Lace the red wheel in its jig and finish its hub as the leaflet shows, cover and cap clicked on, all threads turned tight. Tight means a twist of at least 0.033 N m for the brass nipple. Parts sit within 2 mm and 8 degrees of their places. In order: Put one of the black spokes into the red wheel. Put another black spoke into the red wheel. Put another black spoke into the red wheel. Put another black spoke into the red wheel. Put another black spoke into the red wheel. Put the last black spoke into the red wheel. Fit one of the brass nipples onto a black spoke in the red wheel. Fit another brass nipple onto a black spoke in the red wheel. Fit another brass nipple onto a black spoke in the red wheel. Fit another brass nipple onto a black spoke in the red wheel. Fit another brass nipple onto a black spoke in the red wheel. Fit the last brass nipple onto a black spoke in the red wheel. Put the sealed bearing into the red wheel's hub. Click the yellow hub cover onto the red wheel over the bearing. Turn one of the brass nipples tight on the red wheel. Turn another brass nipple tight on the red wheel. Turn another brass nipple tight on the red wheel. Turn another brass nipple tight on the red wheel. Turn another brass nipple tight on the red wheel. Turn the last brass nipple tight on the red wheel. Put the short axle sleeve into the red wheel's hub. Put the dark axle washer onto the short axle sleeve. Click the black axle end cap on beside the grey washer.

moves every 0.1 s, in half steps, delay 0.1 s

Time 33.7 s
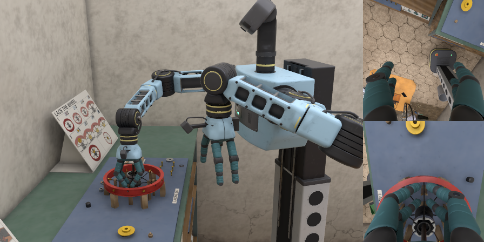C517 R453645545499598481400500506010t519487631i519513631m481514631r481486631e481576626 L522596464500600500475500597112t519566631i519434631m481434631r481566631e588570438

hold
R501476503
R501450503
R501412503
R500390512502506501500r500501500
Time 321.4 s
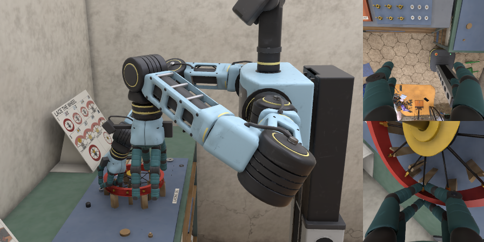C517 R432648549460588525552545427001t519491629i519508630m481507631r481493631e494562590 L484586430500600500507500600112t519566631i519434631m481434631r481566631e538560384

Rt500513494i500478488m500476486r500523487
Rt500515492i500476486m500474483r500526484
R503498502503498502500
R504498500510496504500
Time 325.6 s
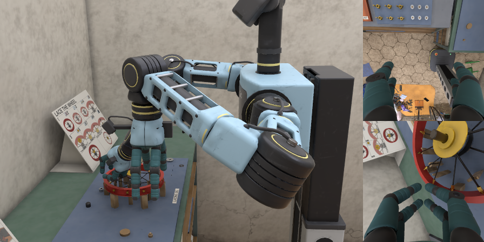C517 R436634547445569547553572455006t519489629i519511629m481509630r481491630e492555581 L484586430500600500507500600112t519566631i519434631m481434631r481566631e538561384

R544452527533448436500r500497501
R553482533538434424500i500502501
R554494534535428421500t499499500
R556498535531424420500r500499500
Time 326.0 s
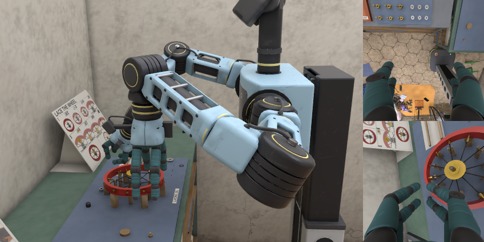C517 R444623552459579546586550491011t519486631i519514631m481514631r481486631e496545590 L484586430500600500507500600112t519566631i519434631m481434631r481566631e538561384

R556498535525420421500
R558498536520416423500
R557498538516414425500
R557500538509412428500
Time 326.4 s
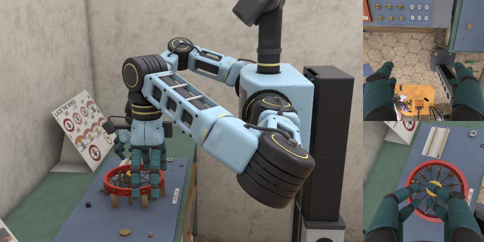C517 R452623557474586543594511533012t518486631i519514631m481514631r481486631e499544595 L484586430500600500507500600112t519566631i519434631m481434631r481566631e538561384

R555498537504410429500e524496545
R554498534500408432500
R554498534494406433500
R556500535490404437500
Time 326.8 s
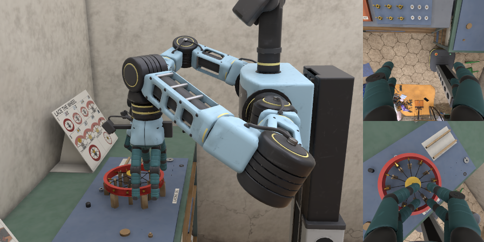C517 R463623563492593536553473580012t518486631i519514631m481514631r481486631e504543605 L484586430500600500507500600112t519566631i519434631m481434631r481566631e538560384

R556500535485404441500
R555504537480404445500
R550512533479408450500
R538538526484430462500
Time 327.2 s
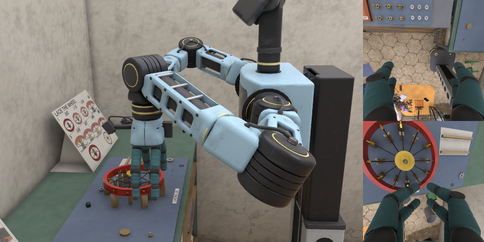C517 R471623568505596529499471596012t518486631i519514631m481514631r481486631e509545612 L484586430500600500507500600112t519566631i519434631m481434631r481566631e538560384

R525564516490454475500e497530508
R514576508e487528494
R507574504
R503560502498498499500
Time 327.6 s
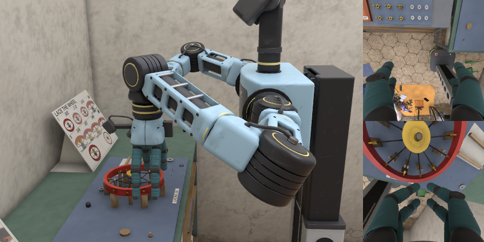C517 R477632571514596524463482591012t518486631i519514631m481514631r481486631e510550615 L484586430500600500507500600112t519566631i519434631m481434631r481566631e538560384

R505546503
R504536505
R504530505
R502520504
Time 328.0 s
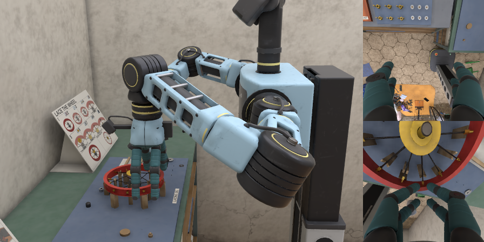C517 R477641571515596524462483591012t518486631i519514631m481514631r481486631e508554614 L484586430500600500507500600112t519566631i519434631m481434631r481566631e538561384

hold
R502502501
hold
hold
hold
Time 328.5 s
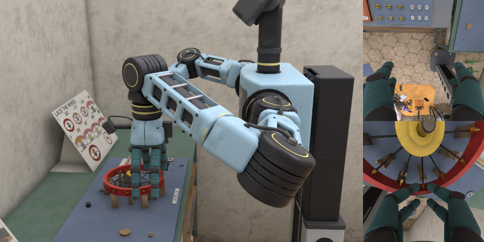C517 R477644572515596524462483591012t518486631i519514631m481514631r481486631e508555614 L484586430500600500507500600112t519566631i519434631m481434631r481566631e538561384

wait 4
R502502501498498499500
R501504503495498497500
R500508504490496494500
R500510507485494493500i500499500m500499500
R502512508484494492500t500503499i500495498m500494498r500505498
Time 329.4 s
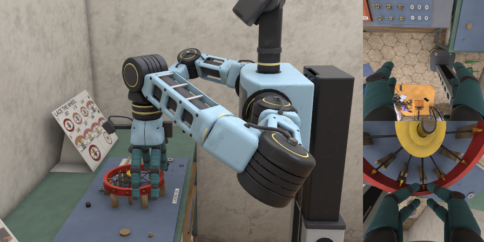C517 R477645572517596521460487591012t518486631i519514631m481514631r481486631e509557616 L484586430500600500507500600112t519566631i519434631m481434631r481566631e538561384

R502510508484494492500t501500500i500499500m500499500r500500501
R503506507485496493500t500503499i500496498m500495498r500504499
R504504505489496495500i500497499r500503499
R505502503493498496500t500500501i500501501m500502501r500500501
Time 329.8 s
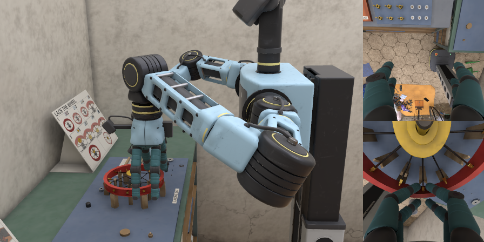C517 R477647573520597512457498590007t519488630i519511630m481511630r481488631e511558618 L484586430500600500507500600112t519566631i519434631m481434631r481566631e538561384

R505502503t500499501m500503501r500499501
Rr500498501
hold
hold
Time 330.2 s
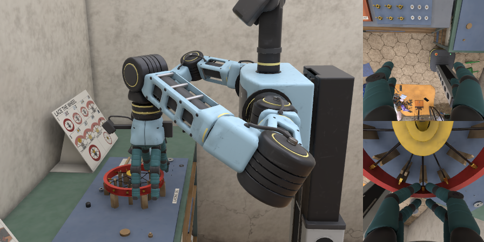C517 R477647573522597510456500590009t518487631i519512631m481512631r481488631e511559618 L484586430500600500507500600112t519566631i519434631m481434631r481566631e538561384

Rt500502499i500497499m500498499r500503499
Rt500504499i500495498m500495499r500506498
Rt500501499i500497499m500498499r500502499
Rt500502499i500496499m500497499r500503499
Rm500498499r500502499
hold
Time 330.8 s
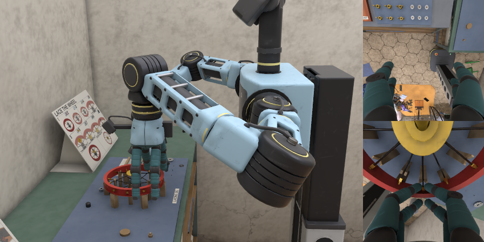C517 R477647573522597510457500590004t518489630i519509630m481509630r481491630e511559618 L484586430500600500507500600112t519566631i519434631m481434631r481566631e538561384

Rt500502500
Rr500501500
hold
hold
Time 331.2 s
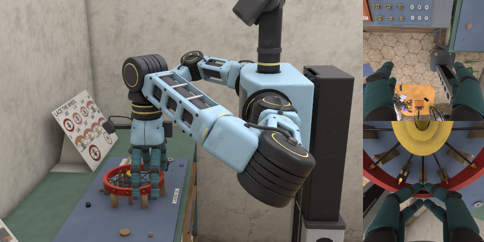C517 R477647573522597510456500590002t518490630i519508630m481508629r481493629e511559618 L484586430500600500507500600112t519566631i519434631m481434631r481566631e538561384

Rt500503499i500495498m500497499r500503499
Rt500508496i500487494m500489495r500511495
Rt500514493i500479488m500481490r500518490
Rt500515492i500478487m500481489r500519489
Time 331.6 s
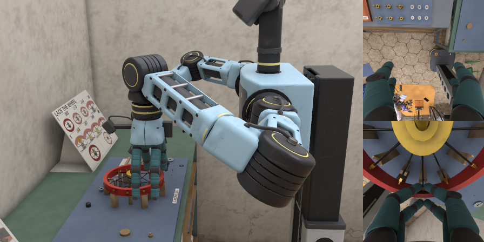C517 R477647573522597510456500590001t518491630i519508630m481507629r481494629e511559618 L484586430500600500507500600112t519566631i519434631m481434631r481566631e538561384

R502500501497498501500t500514493m500481489
R501500503489496495500i500479488
R501500506477492491500t500511495i500482491m500485492r500515492
R499500509461488483500t500506498i500489495m500492497r500508496
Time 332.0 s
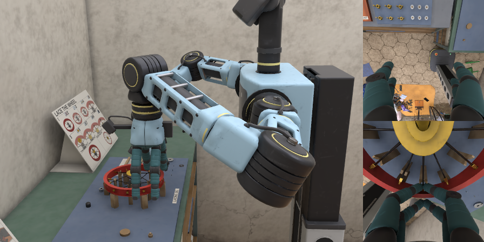C517 R477647573523597507455504589000t518492629i519507630m481506628r481495629e512560620 L484586430500600500507500600112t519566631i519434631m481434631r481566631e538561384

R498502511448482477500t500504499i500492497m500495498r500506498
R495504511441480473500i500491496
R495506511437478473500t500505498m500494497
R495506511436480474500t500506497i500489495m500492496r500508496
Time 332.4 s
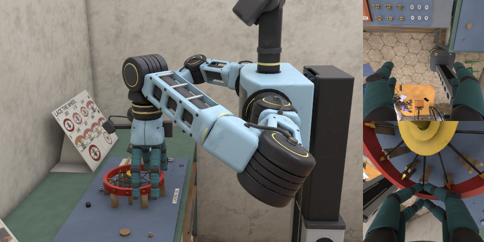C517 R477647574534593486450531581000t518491630i519508630m481506629r481494629e515564622 L484586430500600500507500600112t519566631i519434631m481434631r481566631e538561384

R496506510436480474500t500508496i500487493m500490495r500510494
R497506508444484480500t500510495i500485492m500487493r500513493
R497506505457486485500t500511495i500482490m500485492r500515492
R501504503475492491500t500512495m500484492r500515492
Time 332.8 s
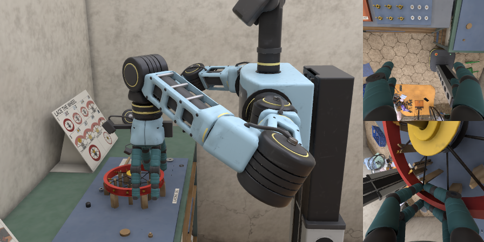C517 R476648575551576459449565557000t519492630i519507630m481506629r481495629e513572620 L484586430500600500507500600112t519566631i519434631m481434631r481566631e538561384

Rt500507498i500489495m500491496r500508496
R506498499510504504500t500504498i500492496m500494497r500506497e502482504
R507496497526508511500t500505498i500490496m500493497r500507497
R508494495537512516500i500491496m500494497r500506497
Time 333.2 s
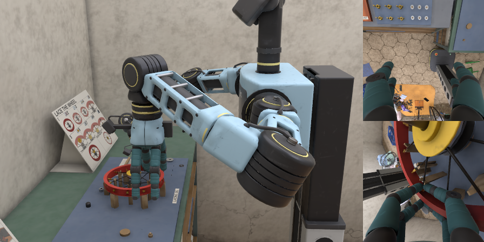C517 R476648575554570454450571549000t519492630i519507630m481506629r481494629e512574618 L484586430500600500507500600112t519566631i519434631m481434631r481566631e538560384

R506492494540512515500i500490496m500492497r500507497
R505494496529508511500t500508497i500487494m500490495r500510495
Rt500509496i500485493m500488494r500512494
Rt500511495i500482490m500485492r500515492
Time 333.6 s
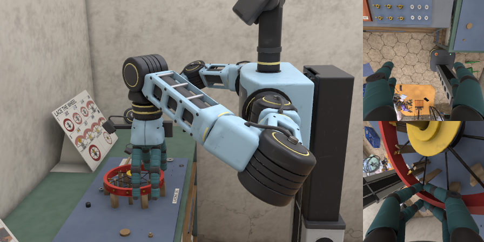C517 R476648575545583467448555566000t519492630i519507630m481506629r481494629e514568621 L484586430500600500507500600112t519566631i519434631m481434631r481566631e538560384

Rt500505498i500490495m500493497r500507497
Ri500491496m500494497r500506497
hold
Rt500505498
hold
R503500499
hold
